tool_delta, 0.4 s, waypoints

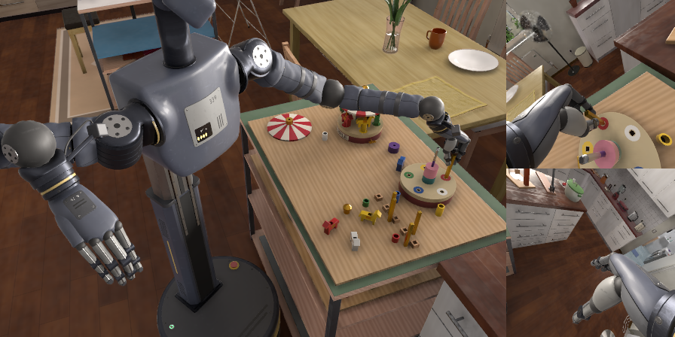R -271 574 440, 0 100 0, 76 0 -65, 96, tips 15 -12 123, 21 106 124, 4 106 125, -13 107 122, -28 104 102. L 595 916 1015, 0 99 -16, -97 -4 -23, 0, tips 15 -35 124, 17 -55 126, 7 -44 66, -10 -41 59, -21 -41 53. Base. Camera 1903, -4 67 74, 100 5 0

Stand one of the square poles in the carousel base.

R500499500 L497500512500500500500t502494498i501506498m500500500r499499499l500500500 B500500500
